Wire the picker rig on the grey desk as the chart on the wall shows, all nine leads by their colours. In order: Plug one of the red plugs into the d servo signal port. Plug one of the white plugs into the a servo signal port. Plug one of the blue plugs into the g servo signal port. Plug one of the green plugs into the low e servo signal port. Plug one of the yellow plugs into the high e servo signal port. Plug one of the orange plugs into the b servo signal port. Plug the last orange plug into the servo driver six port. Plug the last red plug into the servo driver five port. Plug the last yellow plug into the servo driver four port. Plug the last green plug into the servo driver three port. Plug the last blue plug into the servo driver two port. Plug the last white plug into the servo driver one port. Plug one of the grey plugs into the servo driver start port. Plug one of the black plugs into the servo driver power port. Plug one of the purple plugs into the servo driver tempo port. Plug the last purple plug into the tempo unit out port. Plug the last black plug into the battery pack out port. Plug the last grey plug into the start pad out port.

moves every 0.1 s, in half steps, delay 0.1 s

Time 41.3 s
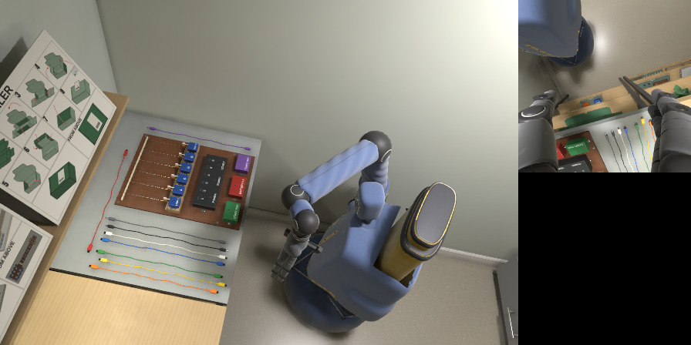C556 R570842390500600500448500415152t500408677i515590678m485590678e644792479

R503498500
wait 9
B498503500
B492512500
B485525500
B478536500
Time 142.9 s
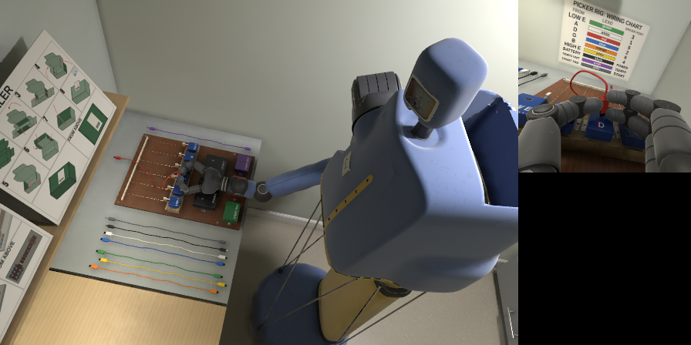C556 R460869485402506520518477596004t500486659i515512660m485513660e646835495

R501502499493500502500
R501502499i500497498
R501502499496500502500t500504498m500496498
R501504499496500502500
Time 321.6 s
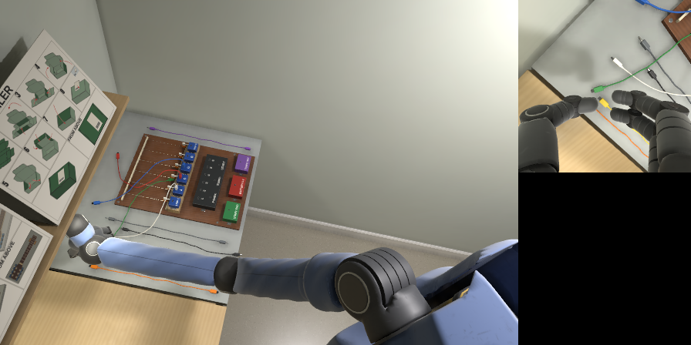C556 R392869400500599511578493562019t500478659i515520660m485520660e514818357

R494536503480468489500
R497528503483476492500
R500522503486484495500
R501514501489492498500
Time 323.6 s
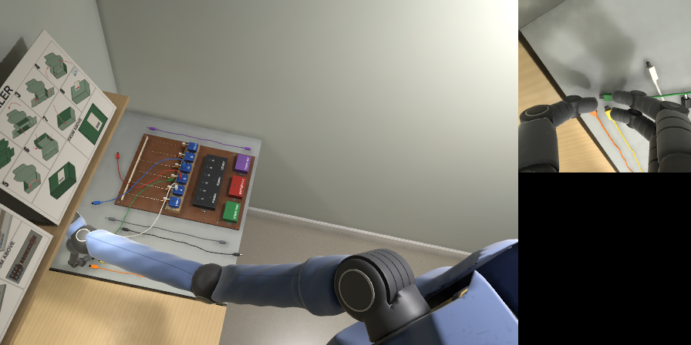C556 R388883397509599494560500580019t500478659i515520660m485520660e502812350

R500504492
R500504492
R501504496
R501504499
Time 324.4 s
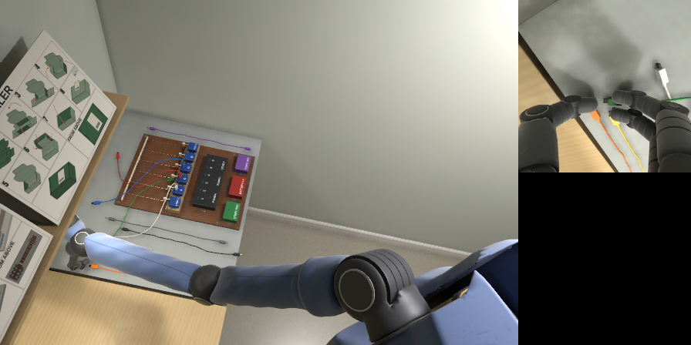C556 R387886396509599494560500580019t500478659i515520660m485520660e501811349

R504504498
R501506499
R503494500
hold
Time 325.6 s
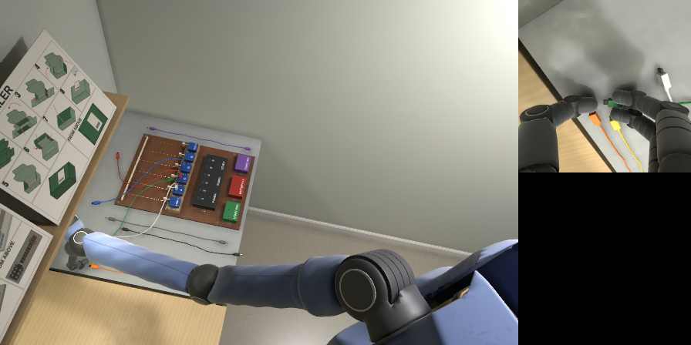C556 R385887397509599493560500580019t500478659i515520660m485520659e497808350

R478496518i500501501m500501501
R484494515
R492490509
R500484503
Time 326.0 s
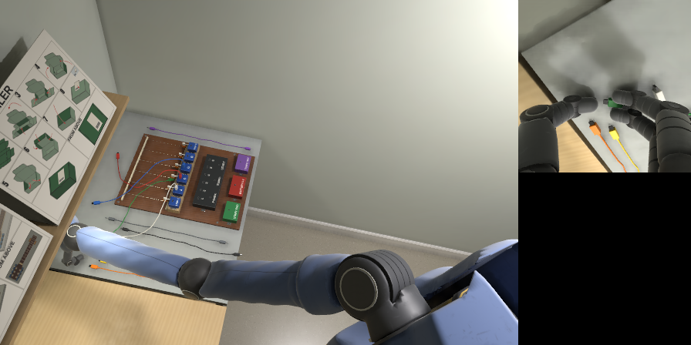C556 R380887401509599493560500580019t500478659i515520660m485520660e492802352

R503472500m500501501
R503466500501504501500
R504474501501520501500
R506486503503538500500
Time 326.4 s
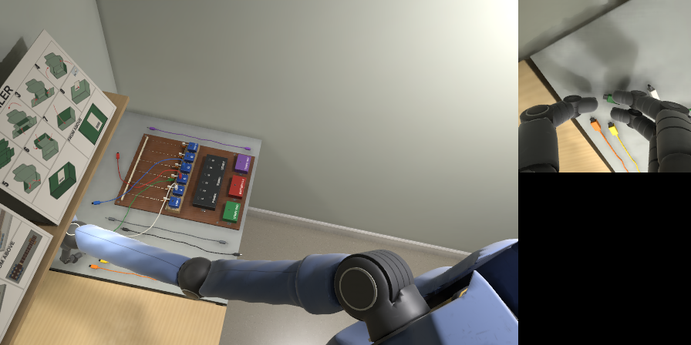C556 R380883401508599494562500578020t500478659i515520661m485520661e493803352

R507490504504554498500
R507490504506564500500
R507492504506568500500
R507494504506568500500
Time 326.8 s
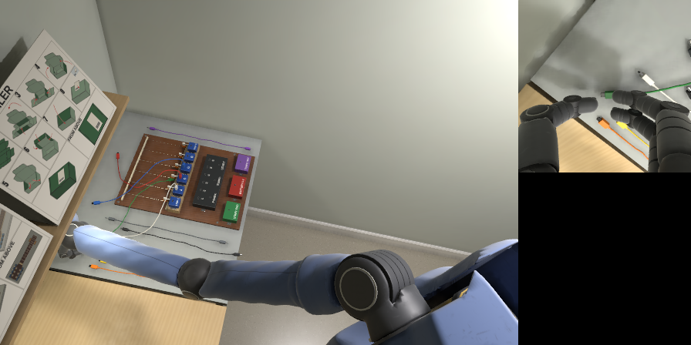C556 R381881402505600493589499546020t500478659i515520661m485520661e493803350

R507494504506566500500
R509496502506566500500e480482492
R507498504507568498500e477480492
R507500504506568497500
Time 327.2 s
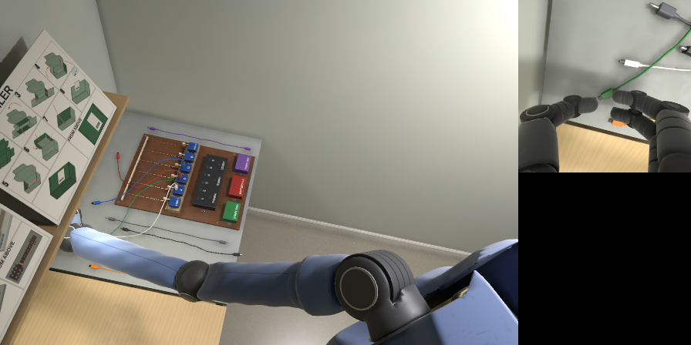C556 R382881403501600495600499497020t500478659i515520661m485520661e491802348

R507500504506568500500
R507500501506564500500
R507500498504554498500
R507498501504544498500
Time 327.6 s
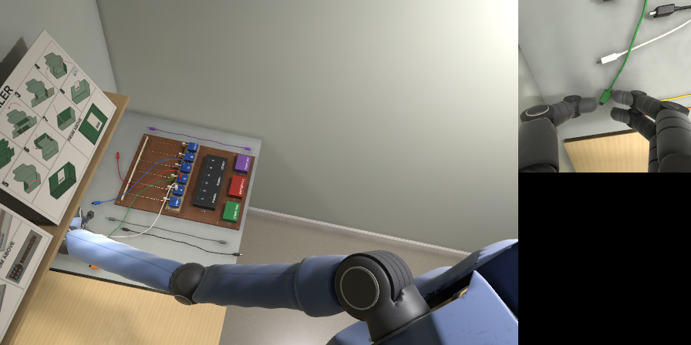C556 R383883404499600498587499451020t500478659i515520661m485520661e487799345

R504496501504530498500
R504496501504518498500
R504496501501508499500
hold
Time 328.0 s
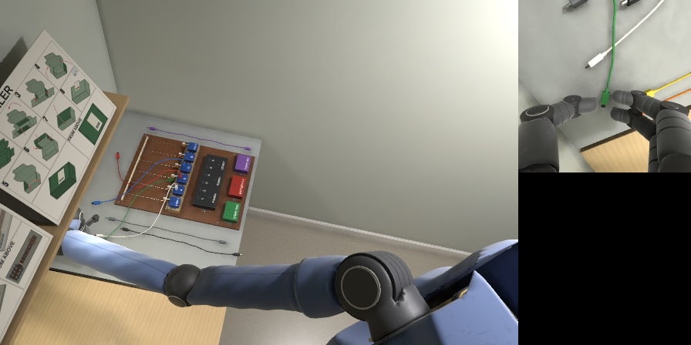C556 R383883404500600500575500434020t500478659i515520661m485520661e484797344

hold
R504494498
hold
hold
R504494498
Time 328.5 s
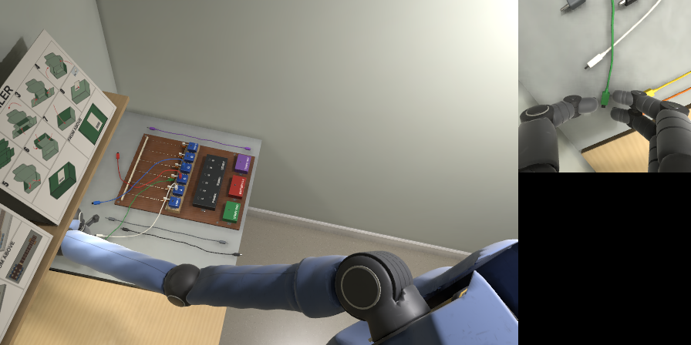C556 R383883404500600500575500434020t500478659i515520661m485520661e484796344

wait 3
R506496500
R509498502
R512500505
R510500507
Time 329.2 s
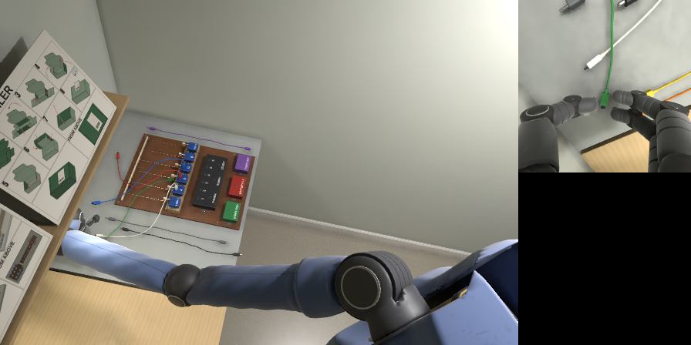C556 R384884405500600500575500434020t500478659i515520661m485520661e485797344

R510500507501498501500
R512500505
R513500504
R512500505501498499500
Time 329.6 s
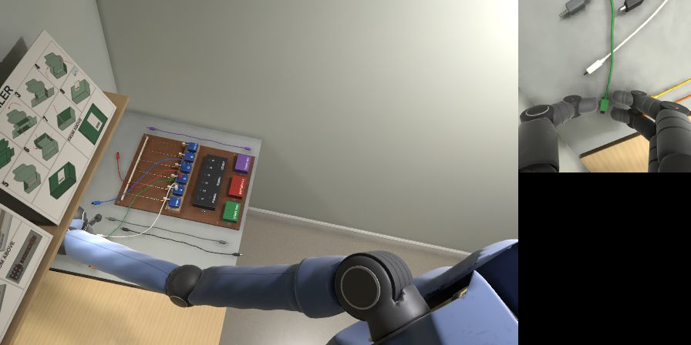C556 R385885406499600500576501435020t500478659i515520661m485520661e486799344

R510502504
R506502500
R503502497
R501502496
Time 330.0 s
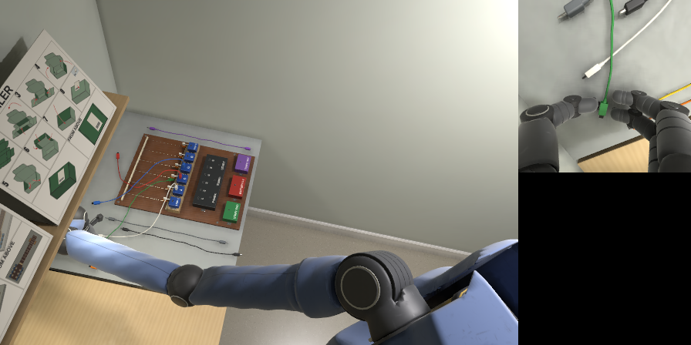C556 R385886406500600500576500435020t500478659i515520661m485520661e486799344

R501502496
R501502496
R501502496
R501502496
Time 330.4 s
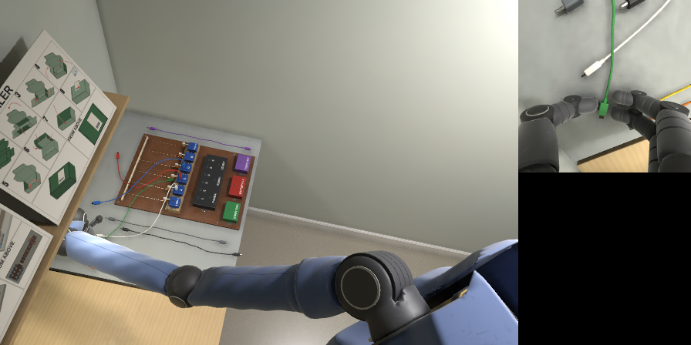C556 R385888406500600500576500435020t500478659i515520661m485520661e486798343

R501502496
R504494498
hold
hold
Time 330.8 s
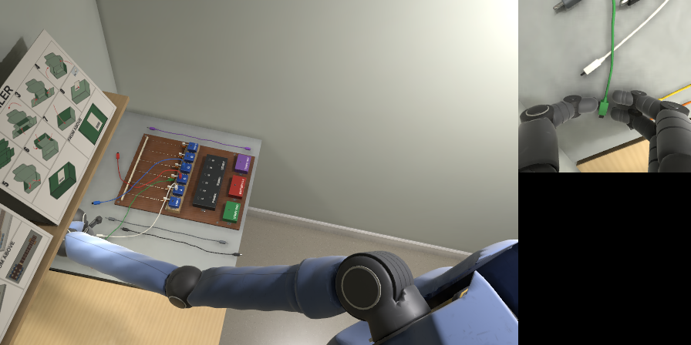C556 R385888406500600501576500435019t500478659i515520660m485520660e485798343

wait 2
Rm500500499
R504496501t500504500i500495500m500495500
R504498501t500505500
R504498501i500494500m500495500
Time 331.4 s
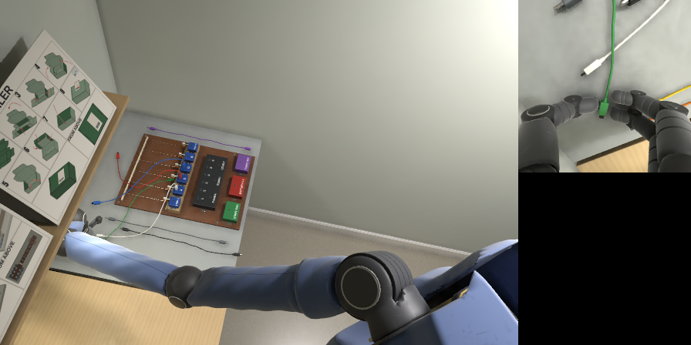C556 R385888406500600501576500435013t500481659i515517660m485517660e485798343

R504500501t500504500i500495500m500495500
Ri500495500m500495500
Rt500498500i500495500m500500501
Ri500495500m500501500
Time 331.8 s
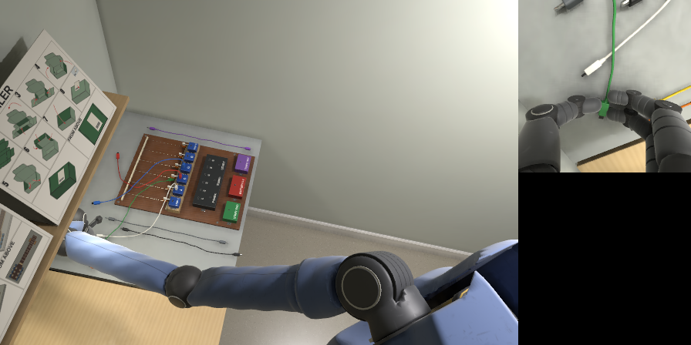C556 R385888406500600501576500435007t500483659i515513660m485514660e485798343

Ri500494500
Ri500495500
Rt500501500i500499500
Rt500503499i500499499m500498499
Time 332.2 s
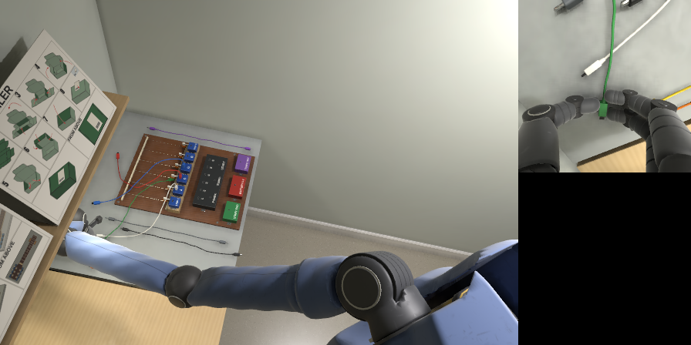C556 R385888406500600501576500435007t500481658i515508660m485514660e485798343

R506496500t500505498i500498498m500497499
R506492500t500506498i500497498m500496499
R504484498
R504478498t500503499i500497499m500497499
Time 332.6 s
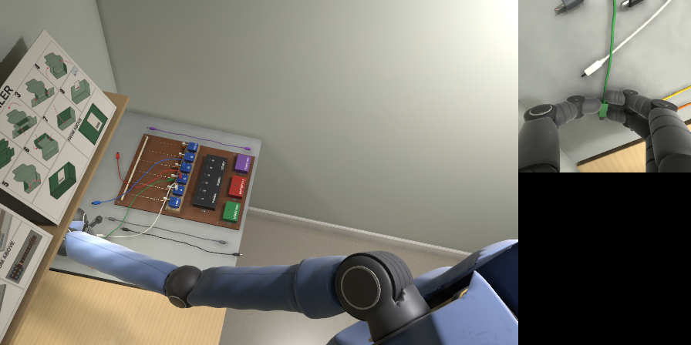C556 R385888406500600501576500435005t500484658i515509660m485514660e485798343

R504474498
R503472500t500502499
R504480501m500497499
hold
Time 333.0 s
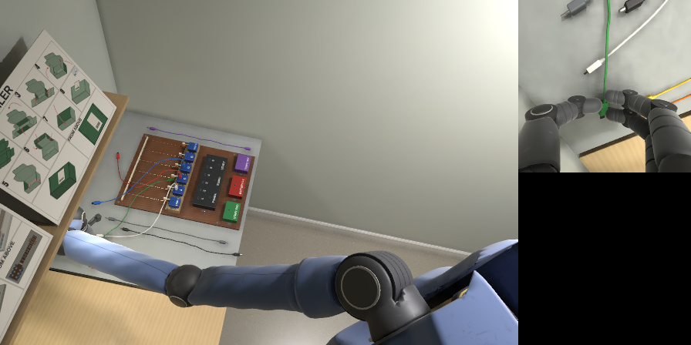C556 R385883406500600501576501435003t500485658i515508660m485513660e485798344

hold
hold
R504502498
R504510498
R504512498
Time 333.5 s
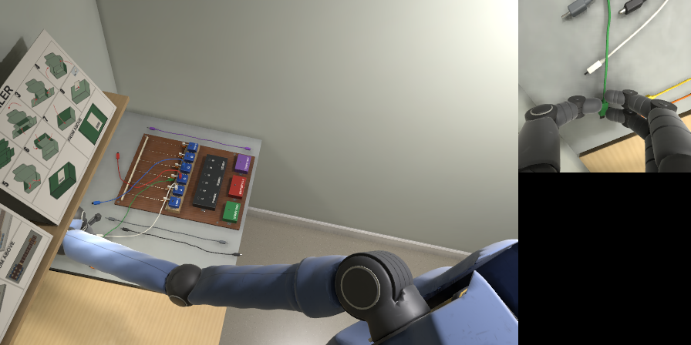C556 R385885406500600500576500435003t500484658i515508660m485512660e485798344

R504508501
R504506501
R504504498
hold
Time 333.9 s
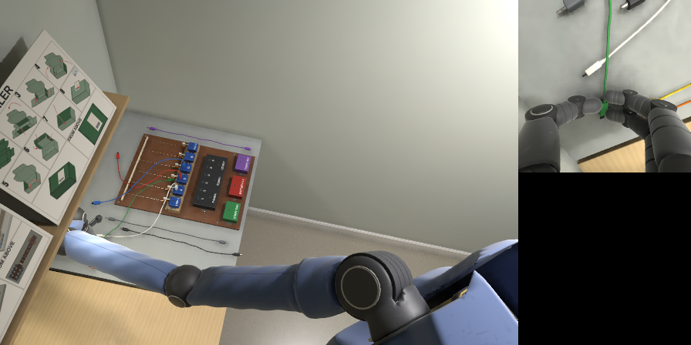C556 R385887406500600500576500435003t500485657i515508660m485513660e485797343

R504502498500500500500t500503499i500496498
Rt500501500i500500499m500499500
R504502498t500497501i500507500m500504501
Rt500494501i500511500m500507501
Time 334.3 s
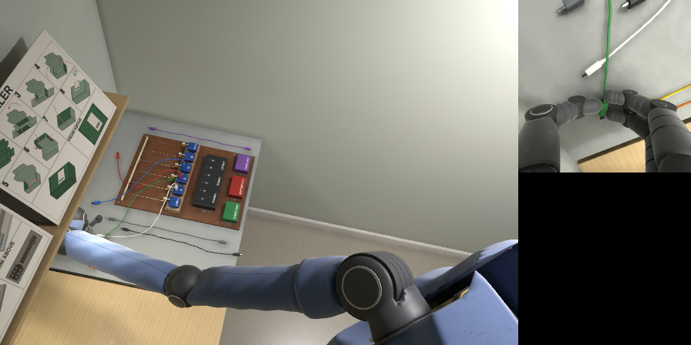C556 R385887406500600500576500435003t500485657i515509660m485513659e485797343

Rt500494501i500511500m500508501
Rt500496501
hold
Ri500501500
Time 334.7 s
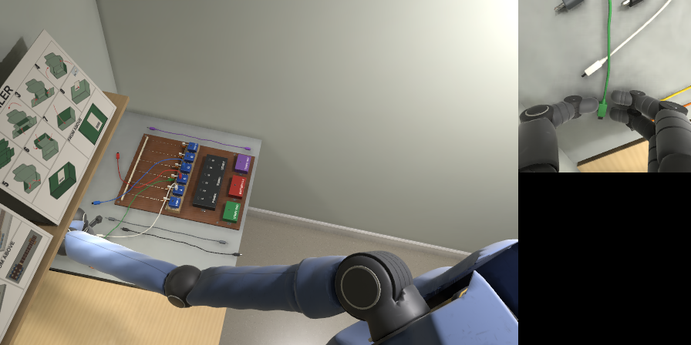C556 R385888406500600500576500435019t500479658i515520660m485520660e485797343

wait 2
Rm500499500
R504498498
hold
R504498498
hold
R504500498
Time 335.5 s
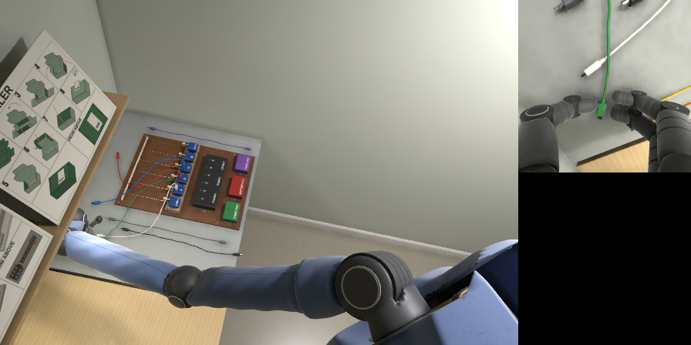C556 R385888406500600500576500435019t500478658i515520660m485520660e485797343

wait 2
R501496501
R500494503
R500496503
R501498501
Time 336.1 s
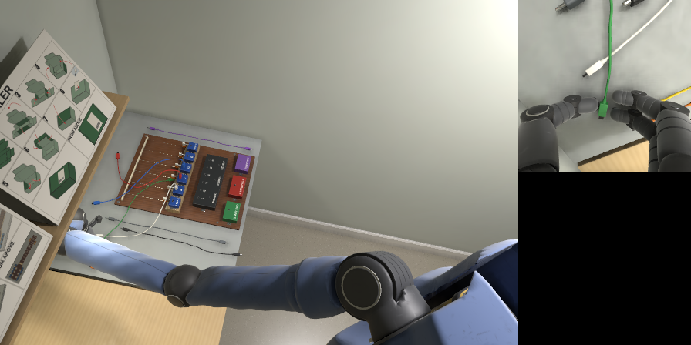C556 R384888406500600500576500435019t500479658i515520660m485520660e484796343

Rt500500501m500501501
hold
hold
Rt500503500i500496500m500496500
Rt500504500i500495500m500495500
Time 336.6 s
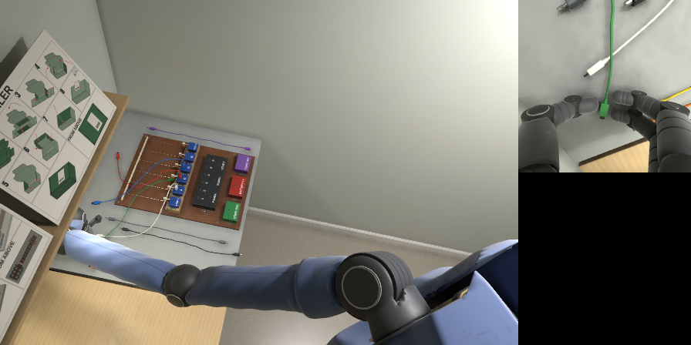C556 R384888407500600500576500435017t500480658i515520660m485520660e484796343

R506500500t500504500
Rt500503500i500495500m500495500
Rt500503500i500496500m500496500
Rt500500501i500496500m500499500
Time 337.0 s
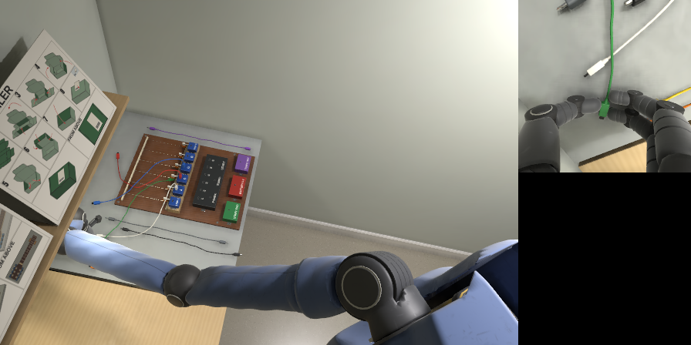C556 R384888407500600500576500435009t500483658i515514660m485515660e484796343

Rt500498500i500495500m500501500
hold
Ri500495500
Ri500496501
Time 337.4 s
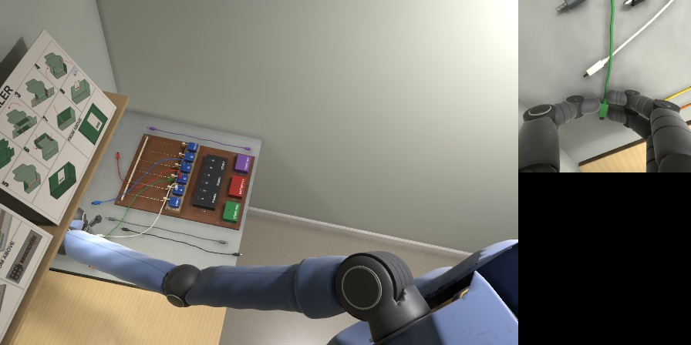C556 R384888406500600500576500435008t500482658i515510660m485515659e484796343

Ri500496501
Rt500501500i500500499
Rt500504499i500499499m500498500
Rt500506498i500498498m500496499
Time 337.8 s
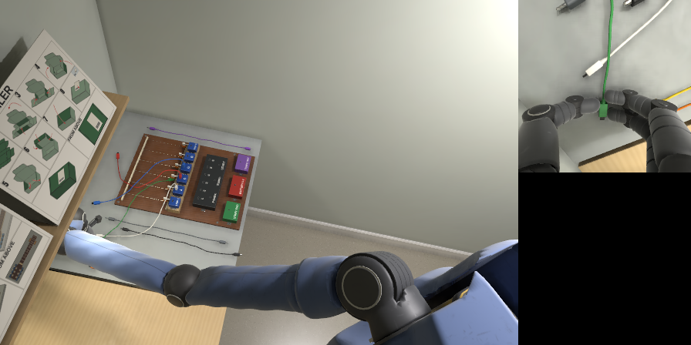C556 R384888406500600500576500435007t500482658i515509659m485515659e484796343

Ri500497499
hold
hold
Ri500496499
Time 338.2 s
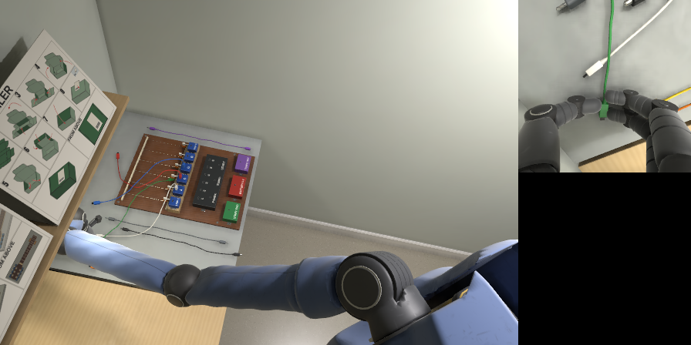C556 R384888406500600500576500435005t500484658i515509659m485514659e484796343

hold
hold
hold
R504496498
R504492498
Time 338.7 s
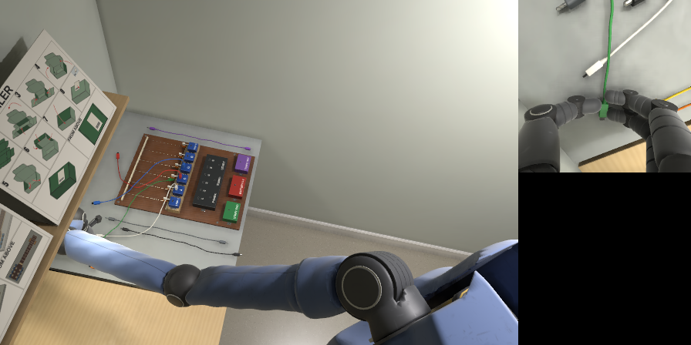C556 R384888406500600500576500435005t500484658i515509660m485514660e484796343

R503484500
R504478501
R506472500t500503499i500497498
R506474500
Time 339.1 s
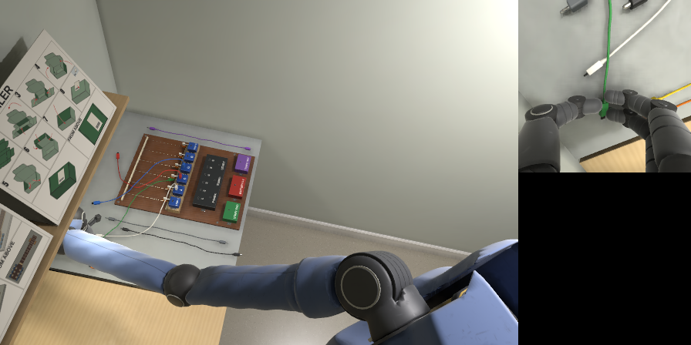C556 R384885406500600500576500435003t500485657i515508660m485513660e484797344

R503480500
hold
hold
hold
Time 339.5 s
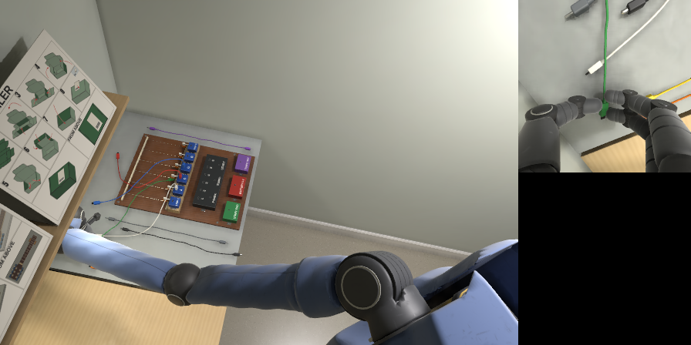C556 R384884406500600500576500435003t500485657i515508660m485513660e484796344

R506502500
R506510500
R504512498
R504510498e496494502
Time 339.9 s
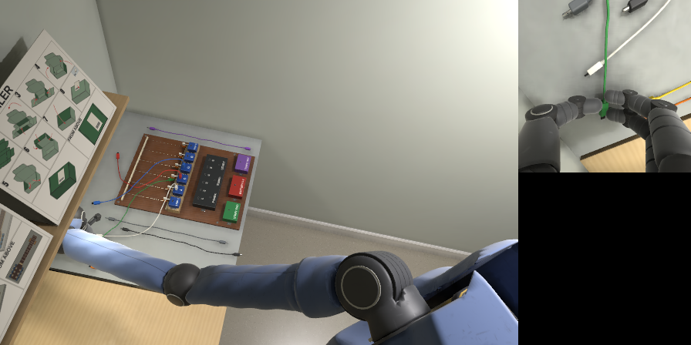C556 R384886406500600500576500435003t500485657i515508660m485513660e484796344

R506506500
R506502500
R504500498
hold
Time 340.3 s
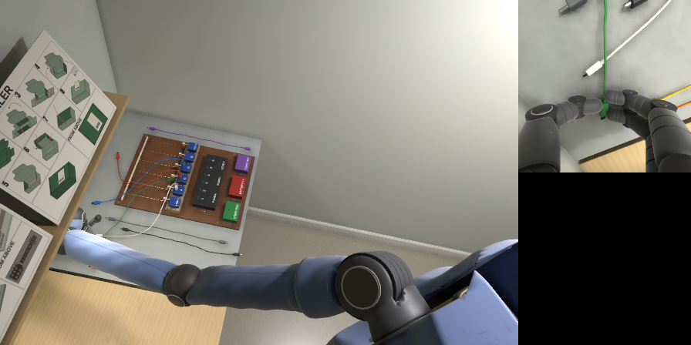C556 R384887406500600500576500435003t500485657i515508660m485513659e484797344

R504502498t500501500i500501499m500499500
Rt500496501i500507500m500504501
Rt500493502i500511500m500506501
Rm500507501
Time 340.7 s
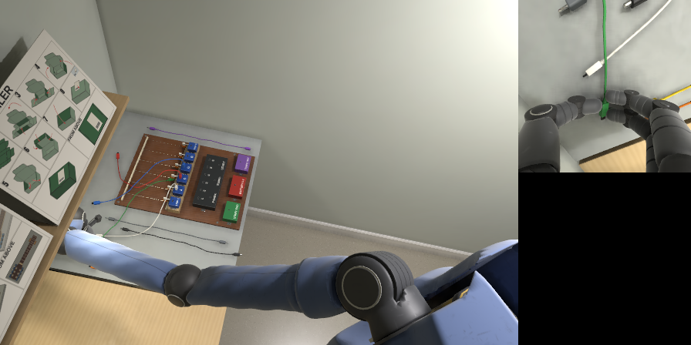C556 R384888406500600500576500435011t500482658i515514660m485516660e484797344

Rt500496501
Ri500503500
hold
Rt500499500
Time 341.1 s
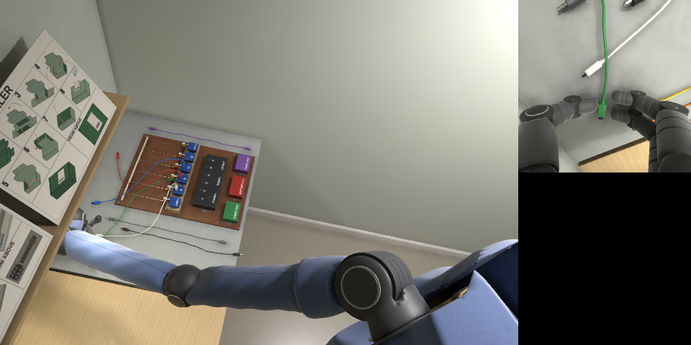C556 R384888406500600500576500435019t500478659i515520660m485521660e485797343

R504494501
R501494501
R501494501
hold
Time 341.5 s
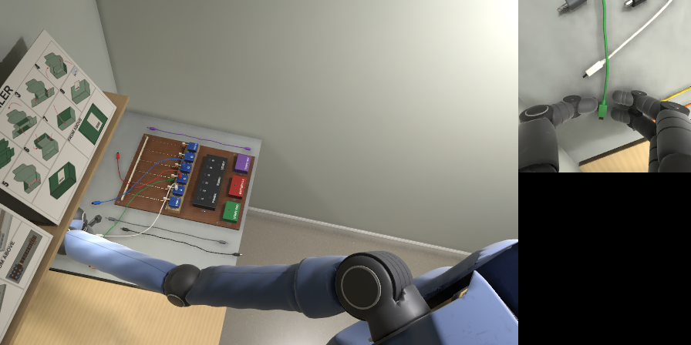C556 R384888407500600500576500435020t500478658i515520660m485521660e484796344

R504496501
R503498500
Rm500499500
Rt500501500
hold
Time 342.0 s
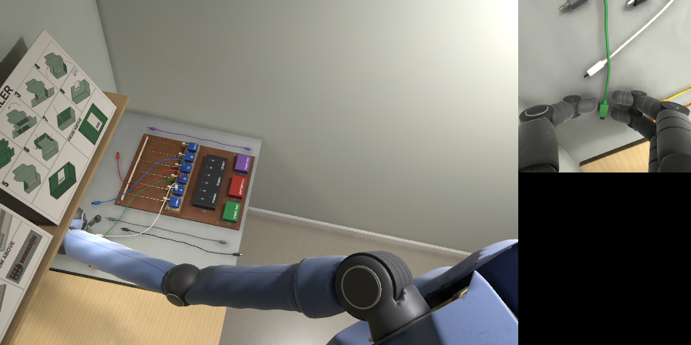C556 R383888407500600500576500435019t500479658i515520660m485520660e484796344

hold
R504492498508498497500t500500501
R503490500517494494500
R501490499518494495500
R501492501515496495500
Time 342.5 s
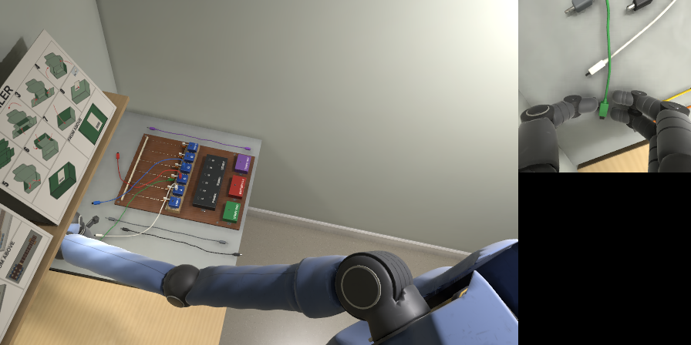C556 R383888407503600509578503438019t500478659i515520660m485520660e484796343

R503494500
R503494500503498500500
hold
R504496498t500505499i500495500m500495500
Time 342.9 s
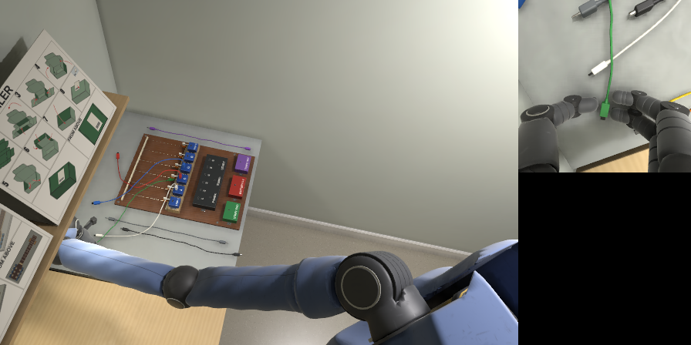C556 R383888407504599513579505439019t500478659i515520660m485520660e484796342

hold
R504498498m500495500
Rt500503500i500495500m500495500
Rt500503500i500495500
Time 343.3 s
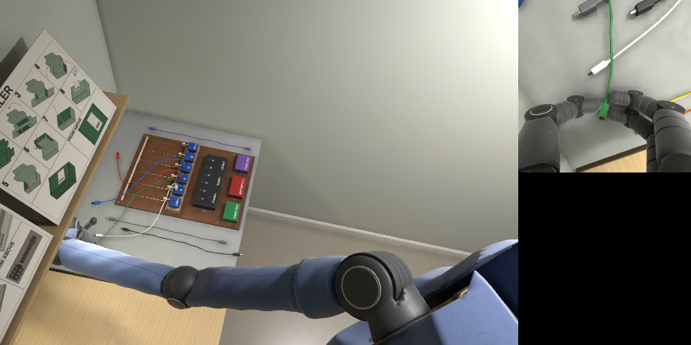C556 R383888407504599513579505439009t500483658i515515660m485514659e484796342

Rt500499500i500495500m500501500
Rt500498500i500495500
Ri500495500
Ri500495500m500501501
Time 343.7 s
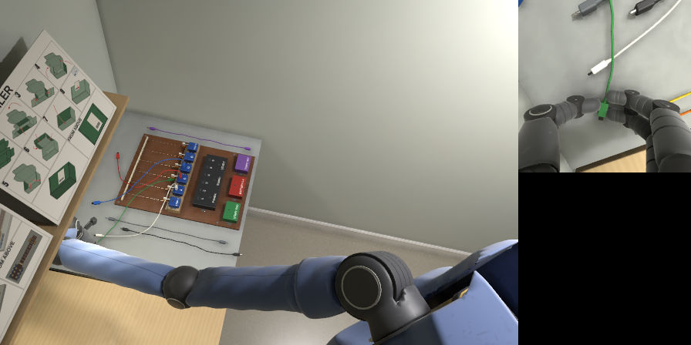C556 R383888407504599513579505439007t500482659i515510660m485514659e484796342

Ri500495500m500501501
Ri500494499
Rt500503499i500499499m500500501
Rt500505498i500498498m500498500
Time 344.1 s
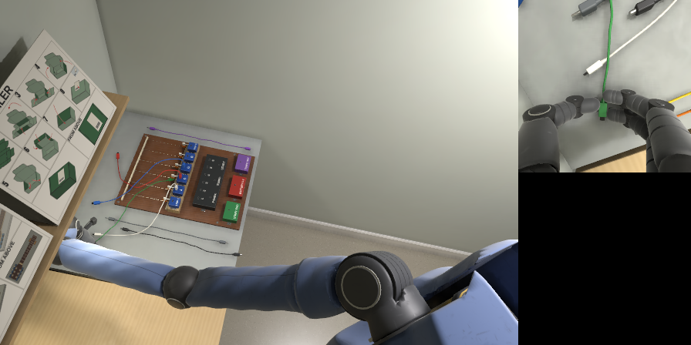C556 R383888407504599513579505439006t500481659i515506661m485514659e484796342

hold
Rt500505498
Rm500498499
Rt500505498i500496497m500497499
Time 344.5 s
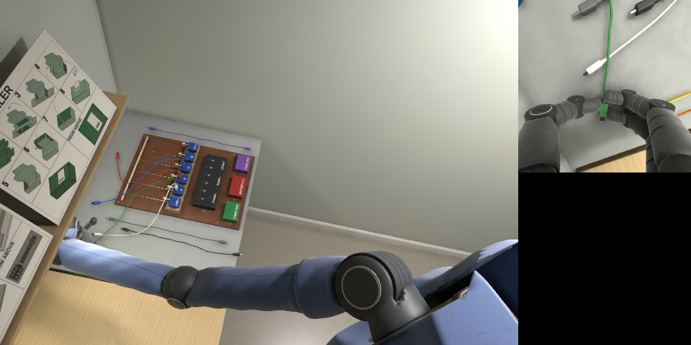C556 R383888407504599513579505439004t500484658i515507661m485514659e484796342

Rt500505498
hold
hold
R504494498
R504490498
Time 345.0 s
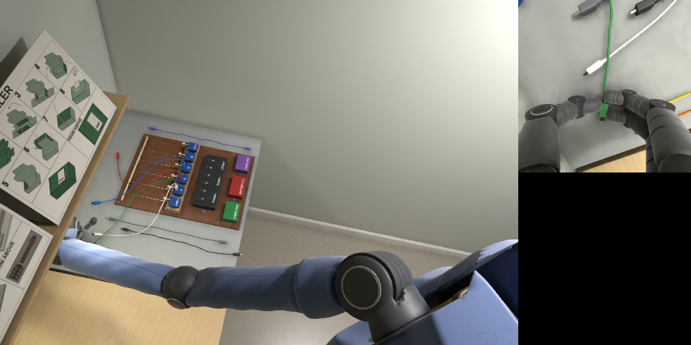C556 R383888407504599513579505439004t500484658i515507661m485514659e484796342

R504484501
R504478501
R504474501
R504474498
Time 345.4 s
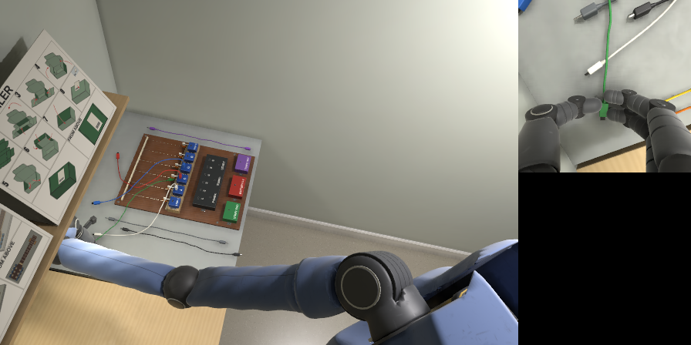C556 R383885407504599513579505439004t500484658i515507661m485514660e484796343

R504478498
R503486500
hold
hold
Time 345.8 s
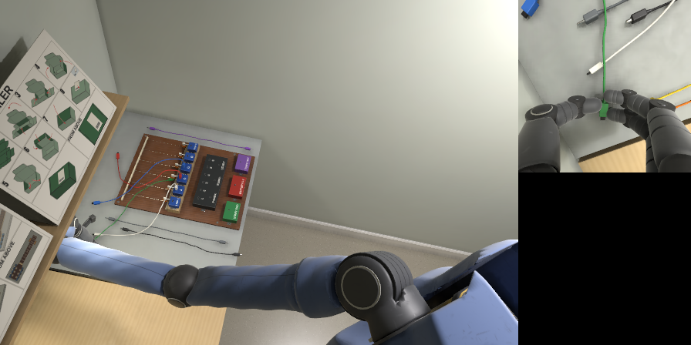C556 R383883407504599513579505439004t500484658i515507661m485514660e484796343

hold
R506504500
R506512500
R504516498
R504512498
